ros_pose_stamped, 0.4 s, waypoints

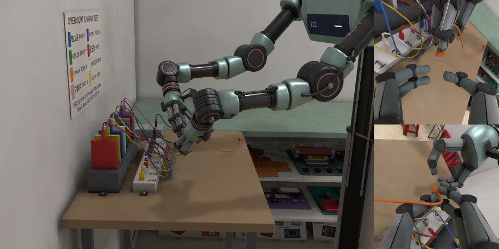R 603 -18 1017, -3 74 -67, 59 56 59, 0, tips 0 -6 143, 12 10 147, -12 -3 143. L 583 30 989, -4 -72 -69, -89 -28 35, 22, tips 0 20 129, 12 -19 130, -12 -19 131. Base. Camera 930 1190 1398, -26 -93 -27, -96 27 1
right_pose: {position: {x: 0.6029, y: -0.0182, z: 1.0173}, orientation: {x: -0.278, y: -0.871, z: -0.381, w: 0.139}}
right_gripper: {position: 0.0000}
right_thumb: {thumb_x: 0.0000, thumb_y: -0.0061, thumb_z: 0.1434}
right_index: {index_x: 0.0115, index_y: 0.0095, index_z: 0.1467}
right_middle: {middle_x: -0.0115, middle_y: -0.0034, middle_z: 0.1432}
left_pose: {position: {x: 0.5834, y: 0.0305, z: 0.9892}, orientation: {x: 0.779, y: -0.490, z: 0.188, w: 0.343}}
left_gripper: {position: 0.0219}
left_thumb: {thumb_x: 0.0000, thumb_y: 0.0203, thumb_z: 0.1290}
left_index: {index_x: 0.0115, index_y: -0.0187, index_z: 0.1303}
left_middle: {middle_x: -0.0115, middle_y: -0.0188, middle_z: 0.1306}
base: {forward: 0.0000, left: 0.0000, turn_left: 0.000}

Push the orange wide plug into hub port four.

right_pose: {position: {x: 0.5985, y: -0.0175, z: 1.0198}, orientation: {x: -0.277, y: -0.871, z: -0.381, w: 0.137}}
right_thumb: {thumb_x: 0.0000, thumb_y: 0.0198, thumb_z: 0.1261}
right_index: {index_x: 0.0115, index_y: -0.0167, index_z: 0.1326}
right_middle: {middle_x: -0.0115, middle_y: -0.0194, middle_z: 0.1329}
left_pose: {position: {x: 0.5789, y: 0.0311, z: 0.9914}, orientation: {x: 0.779, y: -0.491, z: 0.189, w: 0.342}}
left_gripper: {position: 0.0214}
left_index: {index_x: 0.0115, index_y: -0.0188, index_z: 0.1302}
left_middle: {middle_x: -0.0115, middle_y: -0.0181, middle_z: 0.1305}
base: {forward: 0.0382, left: 0.0024, turn_left: 0.018}
